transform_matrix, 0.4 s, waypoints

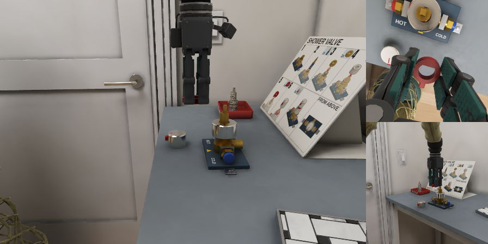R 667 -412 160, 0 0 -100, -38 -92 0, 34. Base. Camera 428 -878 278, 39 86 -33, 91 -41 -1
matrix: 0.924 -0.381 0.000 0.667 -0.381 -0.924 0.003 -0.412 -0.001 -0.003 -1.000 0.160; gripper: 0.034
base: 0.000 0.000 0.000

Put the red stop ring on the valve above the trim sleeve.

matrix: 0.920 -0.391 0.002 0.738 -0.391 -0.920 0.004 -0.414 0.000 -0.005 -1.000 0.154; gripper: 0.026
base: 0.000 0.000 -0.001
